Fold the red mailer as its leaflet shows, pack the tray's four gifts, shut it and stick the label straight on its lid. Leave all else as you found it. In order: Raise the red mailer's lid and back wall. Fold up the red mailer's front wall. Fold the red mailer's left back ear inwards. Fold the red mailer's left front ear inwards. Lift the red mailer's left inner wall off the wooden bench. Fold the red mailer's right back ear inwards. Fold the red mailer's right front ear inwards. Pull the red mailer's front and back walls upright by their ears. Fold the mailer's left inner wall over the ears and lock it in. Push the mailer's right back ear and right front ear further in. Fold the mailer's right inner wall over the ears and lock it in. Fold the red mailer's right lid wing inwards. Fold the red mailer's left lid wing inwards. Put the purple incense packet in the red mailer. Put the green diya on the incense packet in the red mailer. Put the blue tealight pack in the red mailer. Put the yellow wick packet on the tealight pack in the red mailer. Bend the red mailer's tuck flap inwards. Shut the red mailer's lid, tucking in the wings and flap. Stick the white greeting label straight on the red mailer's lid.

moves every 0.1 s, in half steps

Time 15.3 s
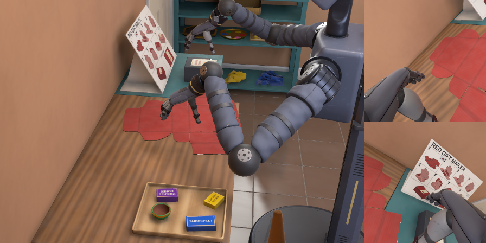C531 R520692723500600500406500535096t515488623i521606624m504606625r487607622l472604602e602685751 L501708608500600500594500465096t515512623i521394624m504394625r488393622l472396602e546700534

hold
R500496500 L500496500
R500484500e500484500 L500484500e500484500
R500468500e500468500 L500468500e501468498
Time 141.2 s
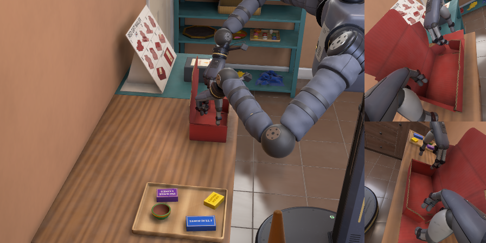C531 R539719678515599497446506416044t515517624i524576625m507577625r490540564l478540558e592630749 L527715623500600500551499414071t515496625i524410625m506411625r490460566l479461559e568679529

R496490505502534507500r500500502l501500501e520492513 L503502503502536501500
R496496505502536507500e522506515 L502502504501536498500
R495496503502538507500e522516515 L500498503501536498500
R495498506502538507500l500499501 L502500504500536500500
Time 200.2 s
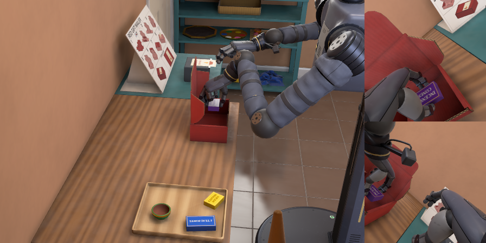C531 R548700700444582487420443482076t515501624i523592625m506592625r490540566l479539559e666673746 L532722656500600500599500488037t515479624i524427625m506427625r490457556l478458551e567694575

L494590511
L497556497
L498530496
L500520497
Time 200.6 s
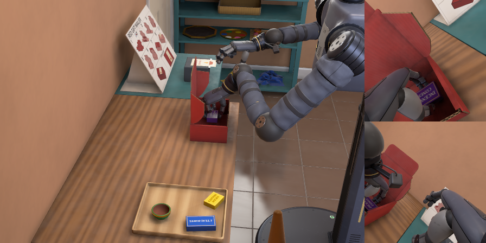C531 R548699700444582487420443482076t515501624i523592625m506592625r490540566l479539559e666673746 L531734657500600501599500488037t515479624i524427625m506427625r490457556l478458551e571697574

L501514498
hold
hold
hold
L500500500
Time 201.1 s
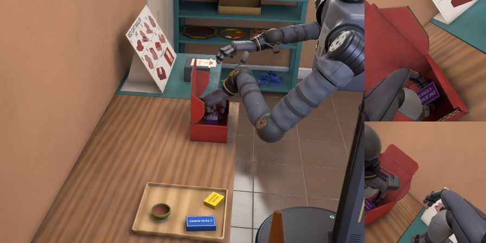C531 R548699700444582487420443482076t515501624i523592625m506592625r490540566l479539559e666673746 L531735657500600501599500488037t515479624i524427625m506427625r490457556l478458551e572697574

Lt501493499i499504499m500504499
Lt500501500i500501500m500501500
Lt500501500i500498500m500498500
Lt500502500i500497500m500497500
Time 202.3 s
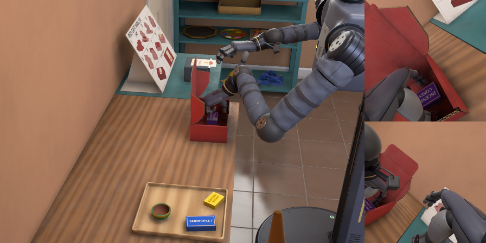C531 R548699700444582487420443482076t515501624i523592625m506592625r490540566l479539559e666673746 L531735657500600501599500488069t515495624i524411625m507411625r490458564l479460559e572697574

Lr500500502
hold
L501472498r500501501l500501501
L503422497
L508402478r500501501e474480494
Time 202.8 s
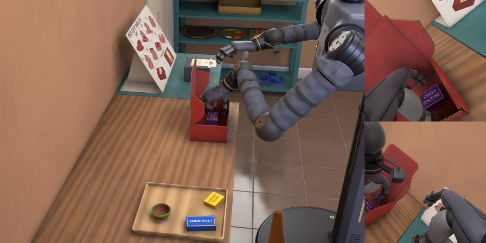C531 R548699700444582487420443482076t515501624i523592625m506592625r490540566l479539559e666673746 L531727656500600501599500488069t515495624i524411625m507411625r490459565l479461560e570696574

L516418449e479484465
L521444419
L524466396
L523482385498500499500
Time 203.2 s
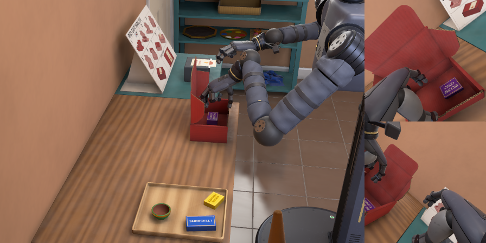C531 R548699700444582487420442482076t515501624i523592625m506592625r490540566l479539559e666673746 L535713640500600501599501488069t515495624i524411625m507411625r490460566l479461560e569695561

L516488382e521492391
L507494383e526482385
L500498382e537474381
L492500383e543462380
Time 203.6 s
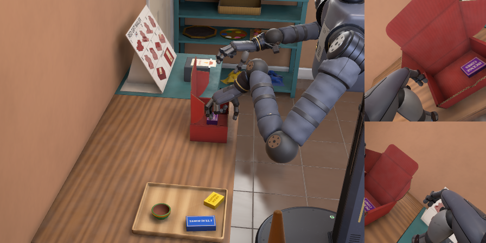C531 R548699700444582487420443482076t515501624i523592625m506592625r490540566l479539559e666673746 L537712614500600501599500488069t515495624i524411625m507411625r490460566l479461560e575691536

L482502385e546452386
L468502390e546442396
L453502396e539436410
L443504398e535436425
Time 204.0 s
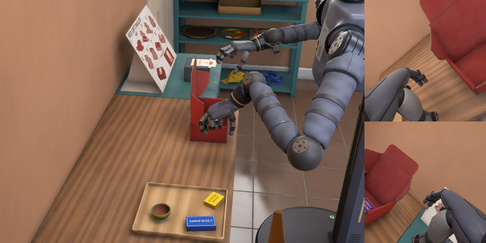C531 R548699700444582487420442482076t515501624i523592625m506592625r490540566l479539559e666673746 L530712590500600501599500488069t515495624i524411625m507411625r490460566l479461560e584679512

L438504399e531436435
L438502399
L438502399
L441502398
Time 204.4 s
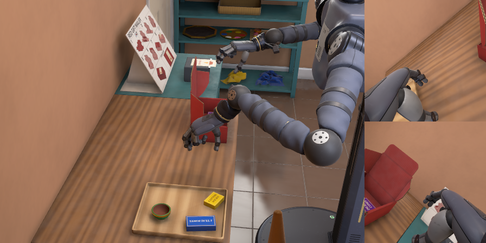C531 R548699700444582487420442482076t515501624i523592625m506592625r490540566l479539559e666673746 L516713568500600501599500488069t515495624i524411625m507411625r490460566l479461560e591666500

L441502398
L439504400
L438504399
L439504400
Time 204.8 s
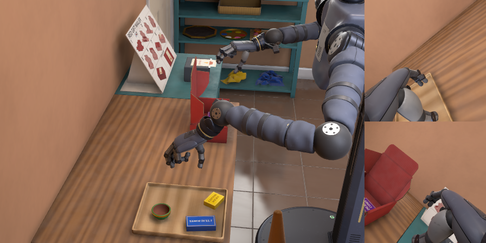C531 R548699700444582487420442482076t515501624i523592625m506592625r490540566l479539559e666673746 L503714545500600501599500488069t515495624i524411625m507411625r490460566l479461560e593658496

L439502400
L439502400
L439502400
L455502422
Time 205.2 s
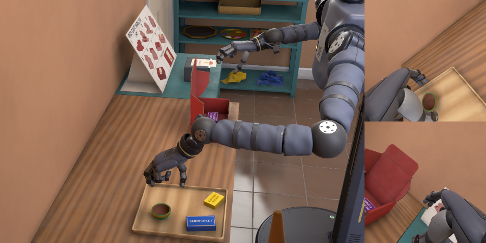C531 R548699700444582487420443482076t515501624i523592625m506592625r490540566l479539559e666673746 L489714523500600501599500488069t515495624i524411625m507411625r490460566l479461560e590658498

L479502462
hold
hold
hold
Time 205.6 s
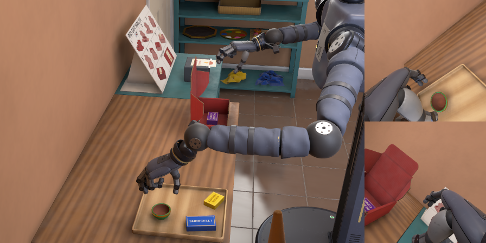C531 R548699700444582487420443482076t515501624i523592625m506592625r490540566l479539559e666673746 L486714518500600501599500488069t515495624i524411625m507411625r490460566l479461560e588659499

L501544498497500500500
L501584496497502500500
L503574497
L501542498
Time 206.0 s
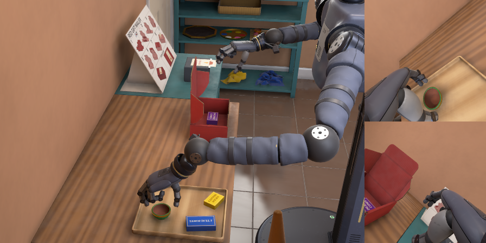C531 R547699700444582487420443482076t515501624i523592625m506592625r490540566l479539559e666673746 L486727517500600500599500487069t515495624i524411625m507411625r490460566l479461560e588664501

L500530500
L502528501
L500516500
hold
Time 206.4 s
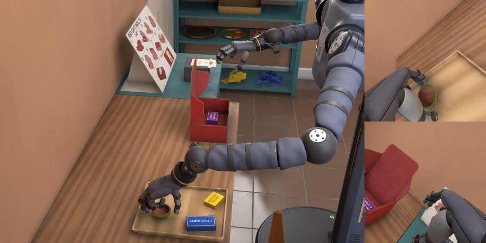C531 R548699700444582487420443482076t515501624i523592625m506592625r490540566l479539559e666673746 L486732517500600499599500487069t515495624i524411625m507411625r490460566l479461560e587667502

hold
hold
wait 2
L500500500t500494500i500505500m500505500
hold
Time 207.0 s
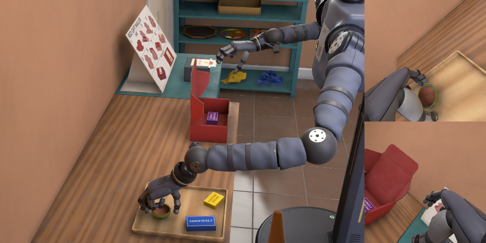C531 R548699700444582487420443482076t515501624i523592625m506592625r490540566l479539559e666673746 L486732517500600500599500487067t516494624i524412625m507412625r490460566l479461560e587666502

Li500505500m500505500
Lt499495500i500505500m500505500
Li500505500m500505500
Lt500496500i500505500m500505500
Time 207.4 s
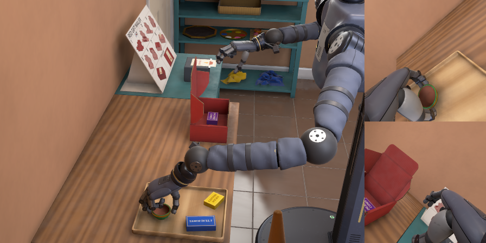C531 R548699700444582487420443482076t515501624i523592625m506592625r490540566l479539559e666673746 L486732517500600500599500487053t515487624i524419625m507419625r490460566l479461560e587666502

Lt500496500i500505500m500505500
Lt500501500i500505500m500505500
Lt500498500i499501500m500501500
Lt501491499i499502499m500502499r500500498l500499498
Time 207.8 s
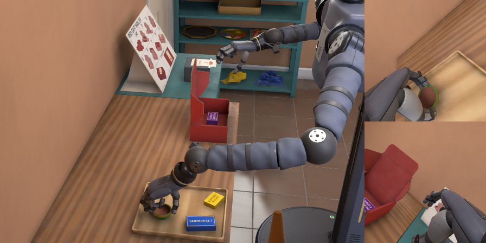C531 R548699700444582487420443482076t515501624i523592625m506592625r490540566l479539559e666673746 L486732517500600500599500487050t515488624i524423626m506423626r490460566l479461560e587666502

Lt501484498i499504499m500504498r500500497l501500497
Lt501484498i500506499m500506498l501500497
Li500508499m500508498r500500497l501499497
Lr500500497l501500497
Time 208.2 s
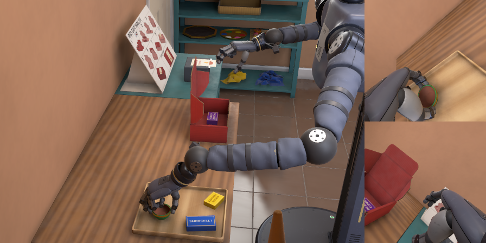C531 R548699700444582487420443482076t515501624i523592625m506592625r490540566l479539559e666673746 L486732517500600500599500487048t515485624i524422625m507422625r491460563l479461556e587667502

Li499508499l500500498
Lr499500497l500500498
hold
Lt500485498r500499497l500499498
L500494500
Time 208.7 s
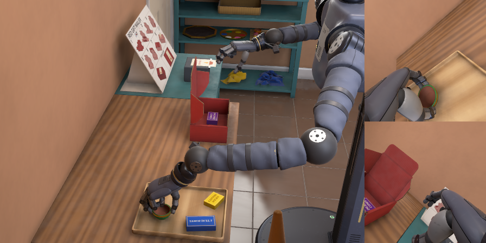C531 R548699700444582487420443482076t515501624i523592625m506592625r490540566l479539559e666673746 L486732517500600500599500487048t515485624i524423625m507422625r490460559l479460553e587667502

L500482500
L500462500r499499499l500499499
L500442500e505468484
L500444500
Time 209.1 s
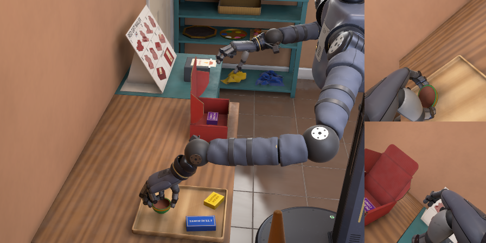C531 R548699700444582487420443482076t515501624i523592625m506592625r490540566l479539559e666673746 L486724517500600500599500487048t515485624i524423625m507422625r490459557l478459552e588663500

L503472500r500499499l500499499
hold
hold
hold
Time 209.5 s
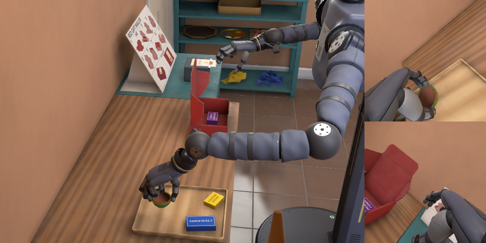C531 R547699700444582487420443482076t515501624i523592625m506592625r490540566l479539559e666673746 L486721517500600500599500487048t515485624i524423625m507422625r490458556l478458551e588661499

hold
L509468518
L521442538
L540456565
